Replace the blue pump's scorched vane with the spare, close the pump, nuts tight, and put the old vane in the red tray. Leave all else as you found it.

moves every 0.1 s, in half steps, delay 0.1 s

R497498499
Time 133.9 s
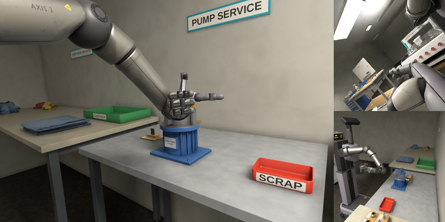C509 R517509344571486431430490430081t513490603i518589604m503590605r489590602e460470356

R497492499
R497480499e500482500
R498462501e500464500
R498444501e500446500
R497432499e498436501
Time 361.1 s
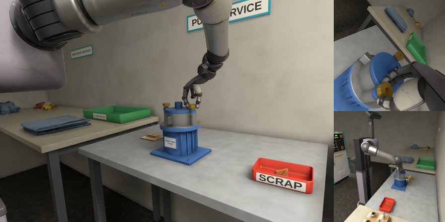C509 R522524429499600500432500573022t510522604i520555605m506556605r492537547e514454350

hold
Rt508533486i498486495
hold
hold
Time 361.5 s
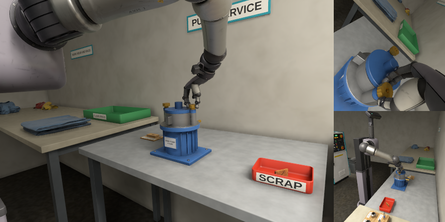C509 R521524429499600501443499582022t508522604i520555604m506556605r492537547e514454347

Rt507526491i497490497m499489496
Rt502509498i499497499m500496499
Rt500499500i500501500m500501500
R497496503499498498500t500498500i500502500m500502500
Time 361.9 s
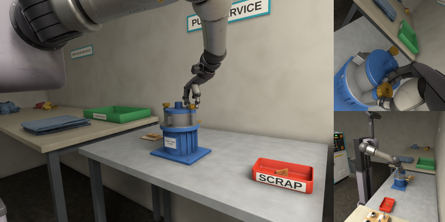C509 R521523429499600501444499583023t508521604i520555605m506556605r492537547e514454347

R499486503t500498500i500503500m500504500
R498472501t500498499i500504500m500505500
R498460501t502489499i500512500m500512500r500499504
R497452499t504487500i500512501r500498505
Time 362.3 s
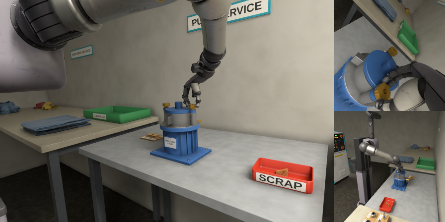C509 R521522430500600500443499582030t508517604i521558605m506560605r492537547e514453347

R494440496t503492500r500498506
R491424492t502498500i499504500r500499504
R482414483t501501500r500499503
R470412474
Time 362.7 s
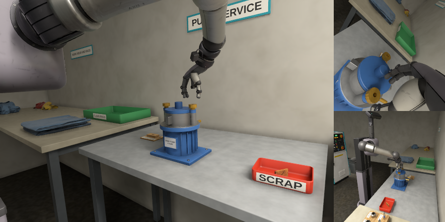C509 R521512429500600501443499582051t512507604i521570605m506570605r492534553e513450344

R467428471
R468448473r500500501
R477470482
hold
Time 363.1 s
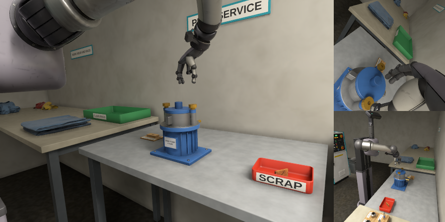C509 R516500425500600501443499582051t512507604i520570605m506570605r492534555e510448337

hold
hold
hold
R497500499
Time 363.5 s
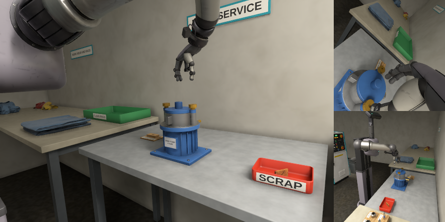C509 R515498424500600501443500582051t512507604i520570605m506570605r492534555e510448336

hold
hold
hold
hold
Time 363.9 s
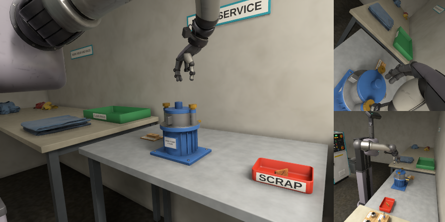C509 R515498423500600501443499582051t512507604i520570605m506570605r492534555e510448335

hold
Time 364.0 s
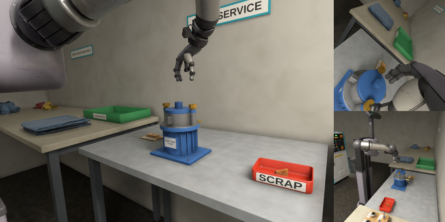C509 R515498423500600501443499582051t512507604i520570605m506570605r492534555e510448335

hold
hold
hold
hold
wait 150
done
